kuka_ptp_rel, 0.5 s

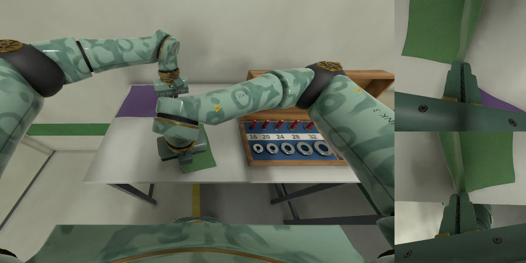R joints 94 6 -91 119 -138 111 63, 321 40 102, 12 4 -99, 25 -97 0, 3. L joints 102 17 -101 72 -105 105 -147, 522 86 104, -22 -4 -97, -23 97 1, 2. Torso joints 313. Base. Head 0 54. Camera 148 0 479, 58 0 -81, 0 -100 0

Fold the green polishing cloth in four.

R: PTP_REL {A1 -0.82, A2 5.73, A3 -1.38, A4 3.87, A5 -0.87, A6 -1.61, A7 -0.80}
R: GRIP(3.3)
L: PTP_REL {A1 -1.66, A2 -5.55, A3 -0.09, A4 -5.96, A5 0.11, A6 -0.75, A7 -0.04}
L: GRIP(3.2)
